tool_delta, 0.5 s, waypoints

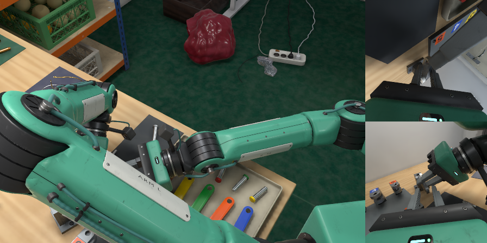R -154 685 407, -95 14 -27, -27 -1 96, 31. L -212 693 382, -10 52 -85, 48 -72 -50, 22. Camera 740, 0 77 64, 100 0 0

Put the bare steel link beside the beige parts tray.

R521500405497490502509 L514508482500500501478
